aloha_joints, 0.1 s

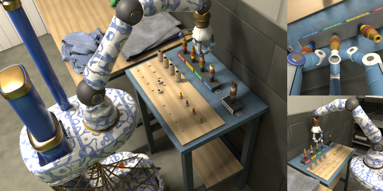R joints -8 37 -5 78 3 65 -37, 597 52 143, 0 0 -100, 77 64 0, 16, tips 0 -17 146, 14 7 146, -14 8 146. Torso joints 498. Base. Camera 1 -877 1101, 19 65 -74, 89 -43 -14
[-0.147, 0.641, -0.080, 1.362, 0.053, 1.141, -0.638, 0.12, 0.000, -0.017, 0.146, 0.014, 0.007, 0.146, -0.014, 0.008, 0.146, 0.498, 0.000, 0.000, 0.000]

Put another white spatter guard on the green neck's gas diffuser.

[-0.148, 0.647, -0.079, 1.372, 0.053, 1.125, -0.636, 0.01, 0.000, -0.012, 0.144, 0.007, 0.004, 0.142, -0.008, 0.004, 0.143, 0.498, 0.000, 0.000, 0.000]
